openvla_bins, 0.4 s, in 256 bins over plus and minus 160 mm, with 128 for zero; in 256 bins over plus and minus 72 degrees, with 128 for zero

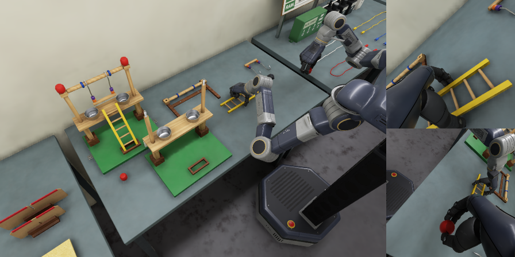R 579 -297 1192, 20 46 87, -78 61 -14, 23, tips 15 26 124, 23 64 125, 6 64 125, -10 43 56, -22 42 51. L 248 -159 1272, 0 59 81, 60 65 -47, 75, tips 15 -1 125, 24 -90 125, 6 -92 125, -10 -40 66, -22 -39 59. Base. Camera 951, -1 -59 -81

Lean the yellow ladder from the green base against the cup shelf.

128 128 128 128 128 128 22 128 128 128 128 128 128 128 128 128 128 128 128 128 128 128 128 128 128 128 128 128 178 127 128 128 128 127 128 128 132 128 128 128 128 128 128 128 128 128 128
